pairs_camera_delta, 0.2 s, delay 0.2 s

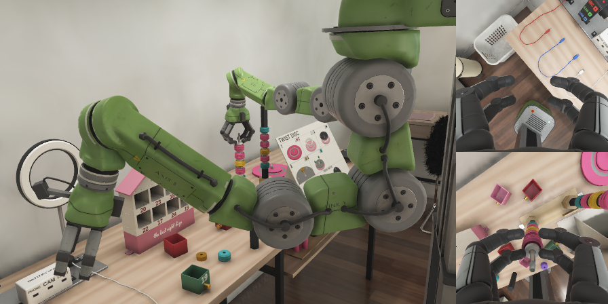R 36 -37 1566, -1 93 38, 91 -16 39, 19, tips 18 -18 131, 18 17 131, -18 18 130, -18 -18 131. L -256 191 669, -30 93 22, -18 -28 94, 52, tips 18 34 133, 18 -33 133, -18 -34 133, -18 34 133. Base. Camera 674, -4 -96 -29

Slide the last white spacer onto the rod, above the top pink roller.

R: position x=+0 y=+0 z=+0 grip=+29 thumb thumb_x=+0 thumb_y=-15 thumb_z=+1 index index_x=+0 index_y=+15 index_z=+1 middle middle_x=+0 middle_y=+14 middle_z=-1 ring ring_x=+0 ring_y=-15 ring_z=-1 | L: position x=+0 y=+0 z=+0 grip=+1 thumb thumb_x=+0 thumb_y=+0 thumb_z=+0 index index_x=+0 index_y=+0 index_z=+0 middle middle_x=+0 middle_y=+0 middle_z=+0 ring ring_x=+0 ring_y=+1 ring_z=+0 | base forward=+0 left=+0 turn_left=+0.0
